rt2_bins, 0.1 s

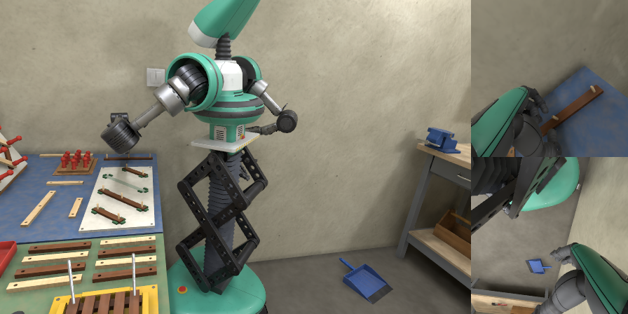R -55 -262 -18, -94 -18 -28, 29 -4 -95, 96, tips 15 -12 123, 21 106 124, 4 106 125, -13 107 122, -28 104 102. L 476 46 43, 0 -2 -100, -60 80 -2, 17, tips 17 -24 107, 17 -69 107, 7 -44 74, -9 -40 66, -21 -39 59. Base. Camera -528 1099 557, 36 -87 -34, -91 -41 9

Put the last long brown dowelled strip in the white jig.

0 128 128 128 128 128 128 0 128 128 128 128 128 128 128 128 128 128 128 128 128 128 128 130 126 127 128 128 130 210 128 128 128 128 128 128 128 128 128 128 128 128 128 128 128 128 128 128
